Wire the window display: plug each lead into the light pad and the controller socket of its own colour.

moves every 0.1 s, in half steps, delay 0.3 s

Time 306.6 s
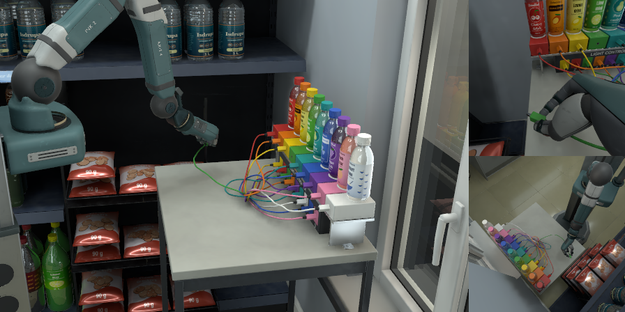C523 R481663665499572569596520480002t514534624i516557626m506544567e434536618

R530470454513534519500
R528472455512534517500
R527474453510534517500
R529476452510534517500
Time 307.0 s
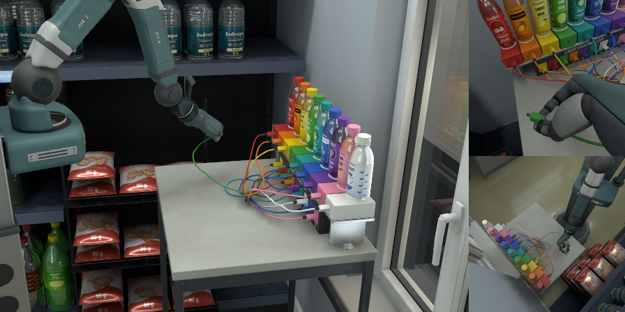C523 R485656657505567574586535463002t515534624i516557626m506544564e431529610

R534478454512536517500
R536482453512536517500
R541488454512536517500
R545496454511536515500t502510498i502490497m500501499
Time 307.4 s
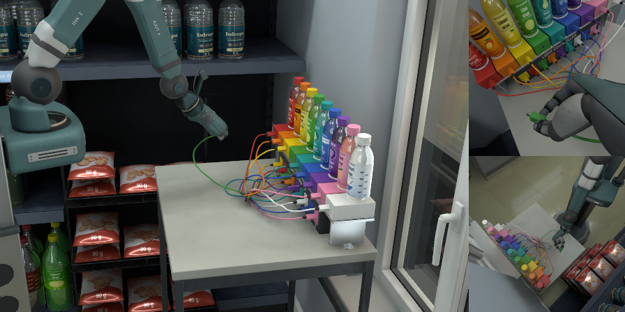C523 R492649647517562577567550446002t515534624i516557626m506544563e428525604

R556508453511536515500t502512497i502488496
R565520454510536513500t502514496i502486495
R576536455510536513500t503516495i503484494
R582546457509532511500t503518494i503482493
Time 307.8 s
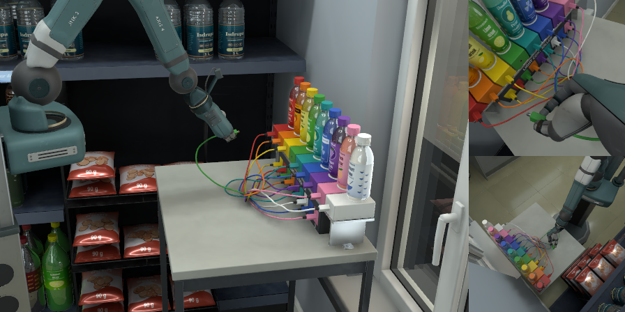C523 R500647638530558576545562436002t515534624i516557626m506545563e429524599

R575542467506526508500t503519493i504480492
R563532479504518505500
R555522491503510503500
R552520499501506502500t506518493i494482491
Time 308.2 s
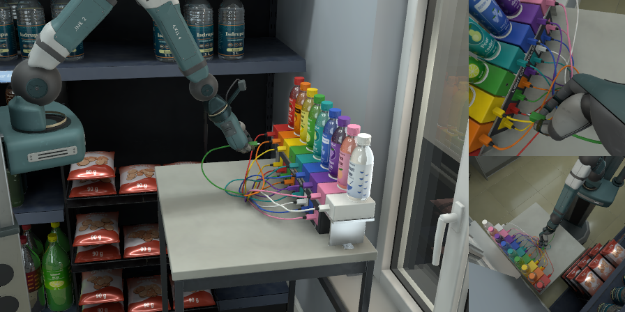C523 R516653630543556571523569432002t515534624i517557626m506545562e438531598

R550516504t509510497i491488494
R542512506t510504499i491493496
R525506502i497491496
R511502500i499491497
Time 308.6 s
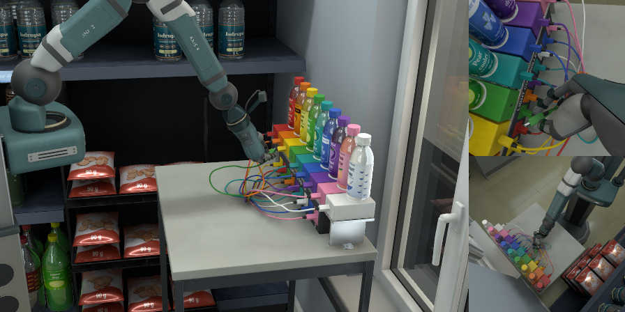C523 R528658628547556568514572432000t510539622i527553625m506545562e446539598

Ri500492498
Rt501510498
hold
Rt500508498i502490497
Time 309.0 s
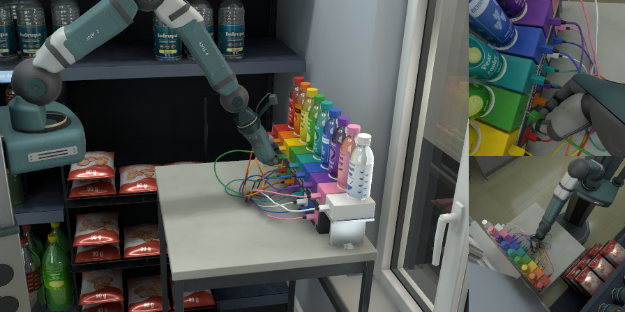C523 R534660629547556568514572432003t518533624i516557625m506545562e449542599

hold
hold
hold
Rt499509497
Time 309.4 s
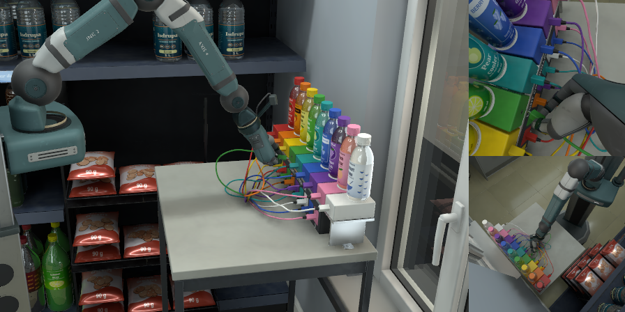C523 R534660629548556568514572432002t518534624i516558626m506545562e449542599

hold
hold
hold
hold
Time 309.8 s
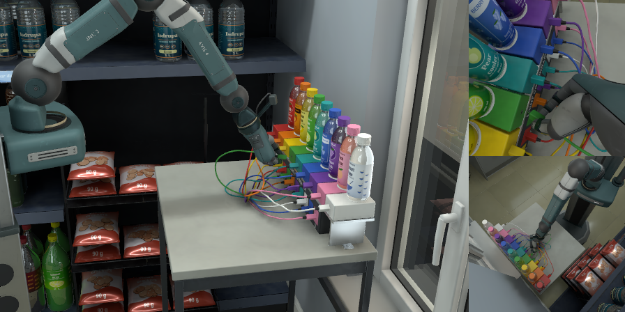C523 R534660629548556568514572432003t518534624i516558626m506545562e449542599

hold
R504500498496492495500
R508502499491482491500
R513502499489480490500
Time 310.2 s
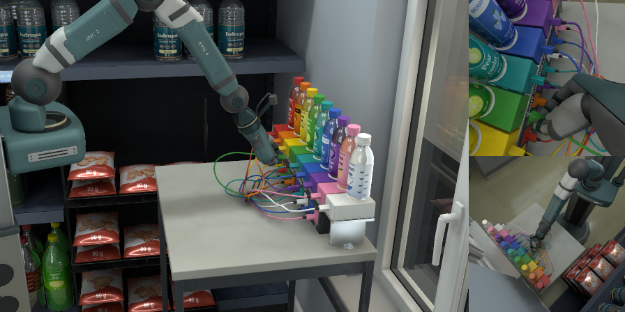C523 R534660629548556568514572432002t516534624i516558626m506545562e449542599

R513502501493486494500
R512500501
R510500502
R508500503
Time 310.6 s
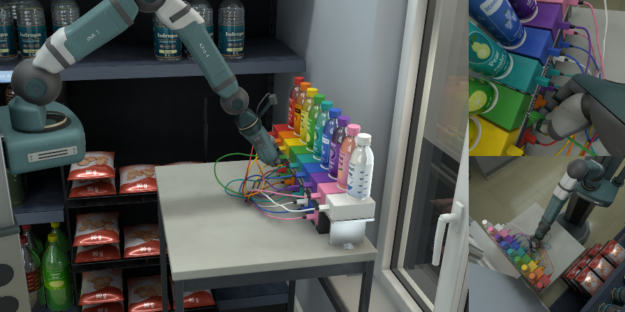C523 R535661628544557570524567430002t516534624i516558626m506545562e450543598

R507500501i501489496
Rt502511497i502487495
Rt502513496i502485494
Rt503515495i503484494
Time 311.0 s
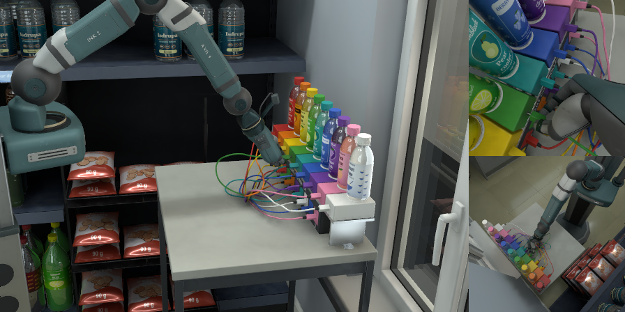C523 R537661629542558570526566430002t515534624i516558626m506545562e451544598

R503500503502502499500t504521492i504479491m500500501
R503498503503506503500t505531486i506469484
R504498505504508505500t506532485i507469483
R507498506504506505500i507468483
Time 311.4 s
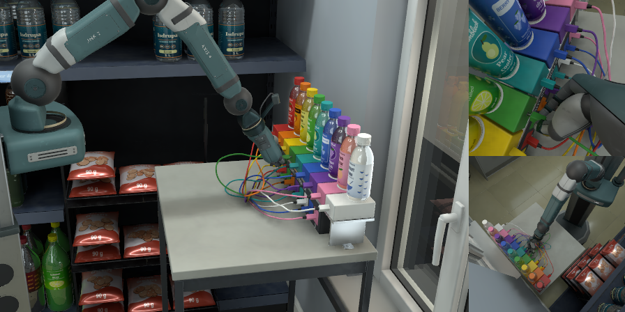C523 R537661629542558570526566430002t515534624i516557626m506545562e451544598

R510498507502506505500
R512498508502506505500
R514496507503508507500
R517496508503508507500
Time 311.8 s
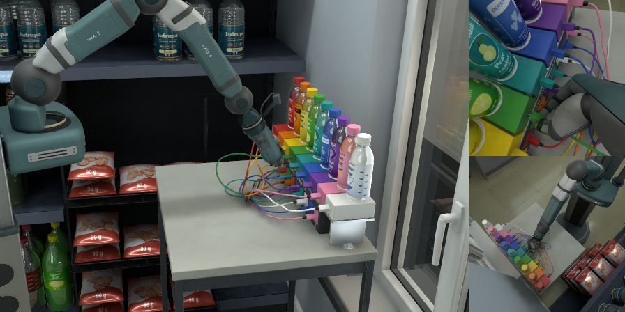C523 R537661629544557569522568430001t515535624i516557626m506545563e451544599

R520496511503508507500
R523496512503508507500
R523496512502508505500
Rt506530486i507467482
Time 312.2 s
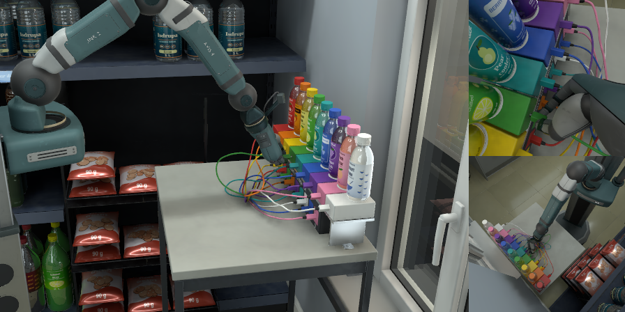C523 R538660629544559568514570430000t514536623i516557626m506545563e451545599

R516496511
hold
hold
R506500504t505519493i505476490
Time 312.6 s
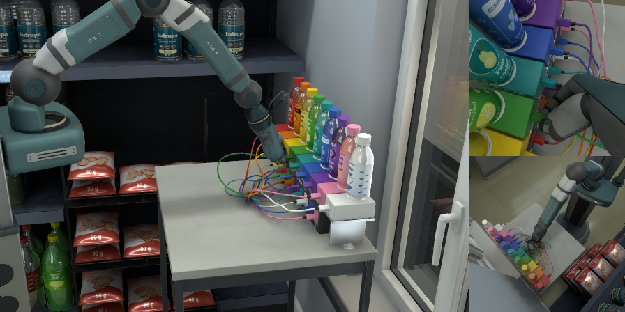C523 R539660630544560567507572431000t512537623i516558626m506545563e452546599

R498504501t501504499i501494499
R497504499t500498500i500501500
R497500497500502500500t500497500i500504500
R489488485t500494500i499508499m500500501
R477472473500504500500t501493501m500499505
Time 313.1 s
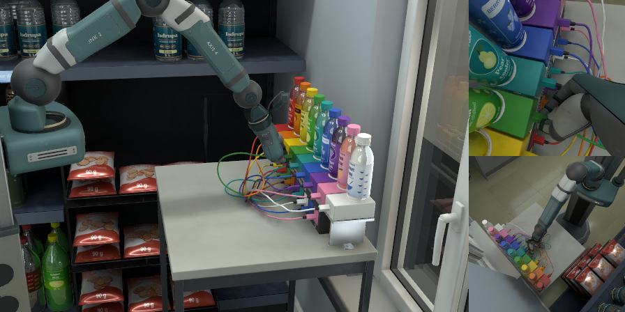C523 R539660630545559567508572431000t512536623i516558626m506545563e452545599

R463456470t502494501i499504499m500498507
R450446476500502500500t503494501i500504500m500499505
R436434480t502484501i500515500
R426424480t501474500i500526500m500500502
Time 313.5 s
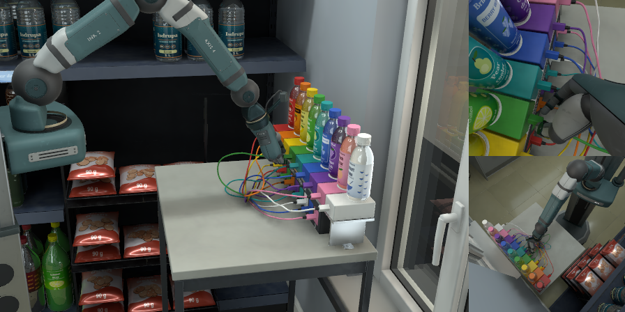C523 R537658627546559566507572431009t512531623i515565626m506545564e450542598

R420418483t500475500i500524500m500500502
R424424486t500483499m500500504
R441440491m500500504
R460458494
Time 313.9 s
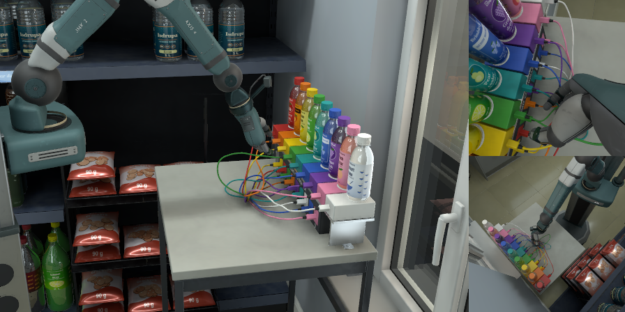C523 R525645622547559566507572431030t515516625i515579626m506544570e437529594

R479478498
R492492501
hold
hold
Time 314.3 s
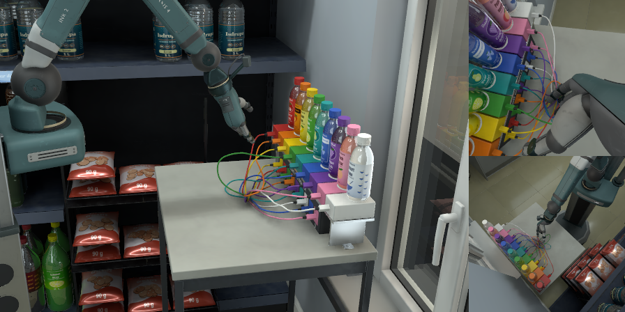C523 R513633619547559566507572431054t515500624i515594626m506544574e423519590

hold
hold
hold
hold
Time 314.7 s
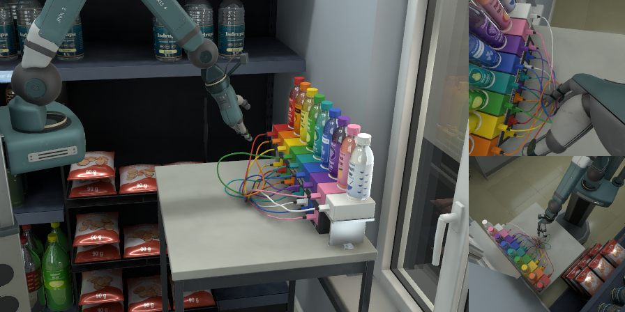C523 R511631619547559566506572431054t515499624i515594626m506544574e421518590

hold
hold
hold
hold
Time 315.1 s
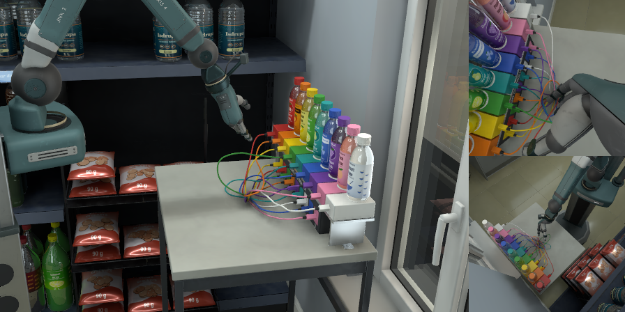C523 R511631619546559566506572431055t515499624i515594626m506544574e421518590

hold
hold
hold
hold
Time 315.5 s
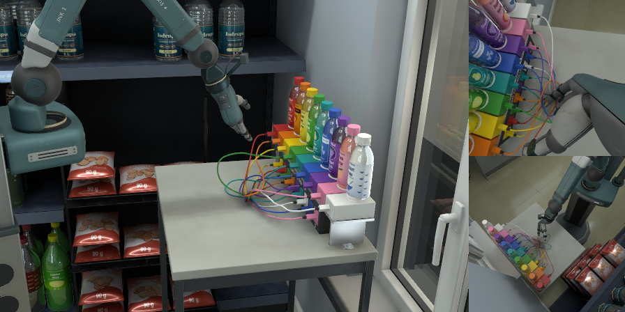C523 R511631619546559566506572431055t515499624i515594626m506544574e421518590

done
